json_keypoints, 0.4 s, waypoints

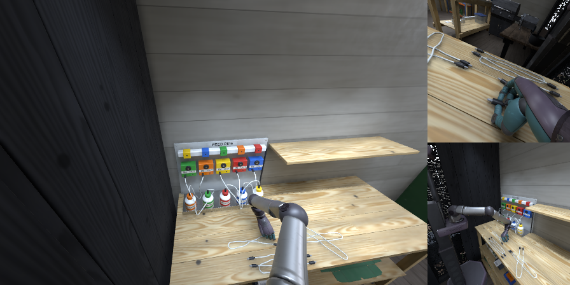R 498 -279 -4, 1 -34 -94, -100 -2 0, 1, tips 18 34 105, 19 57 106, 7 44 72, -10 40 64, -21 39 57. Base. Camera 34 140 925, 87 -11 -47, -13 -99 0
{"arm": {"points": [497.1, -238.3, 109.0, 508.5, -278.5, -3.9, 487.5, -279.0, -3.9], "thumb": [17.9, 34.3, 105.1], "index": [19.3, 56.8, 106.5], "middle": [6.6, 43.8, 71.6], "ring": [-10.0, 40.2, 63.7], "little": [-21.3, 39.0, 57.3]}, "base": [0.0, 0.0, 0.000]}

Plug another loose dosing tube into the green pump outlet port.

{"arm": {"points": [497.0, -238.6, 137.4, 507.9, -278.9, 24.4, 487.9, -279.3, 24.4], "thumb": [19.9, 54.3, 94.1], "index": [22.3, 37.8, 94.5], "middle": [6.7, 43.9, 67.1], "ring": [-9.9, 40.2, 59.1], "little": [-20.3, 40.0, 54.3]}}
